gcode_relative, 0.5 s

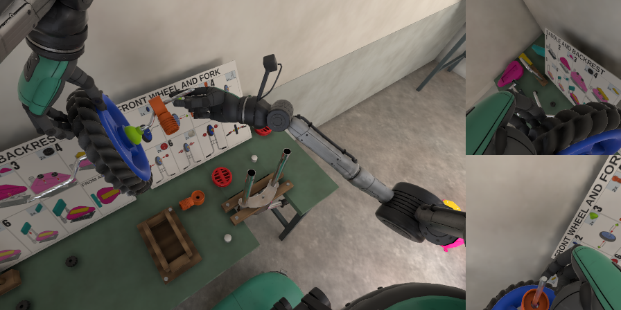R 573 -40 403, 32 93 16, 85 -21 -48, 29, tips 14 16 124, 15 78 125, 6 44 68, -10 41 59, -22 41 54. L 569 134 465, 1 -24 -97, -15 -96 23, 44, tips 15 -17 125, 21 -76 126, 4 -76 125, -13 -75 122, -28 -71 109. Base. Camera 192 106 804, 42 -34 -84, -57 -82 5

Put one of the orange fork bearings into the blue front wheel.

T1 G91 G1 X0.0 Y-3.5 Z1.3 A0.0 B0.0 C0.0 S29.9
T1 M100 (middle) 0.0 -0.7 2.9
T1 M100 (ring) 0.1 0.3 1.0
T1 M100 (little) -0.6 0.2 0.8
T2 G91 G1 X0.0 Y0.0 Z0.0 A0.0 B0.0 C0.0 S29.3
T2 M100 (ring) 0.8 -0.9 0.4
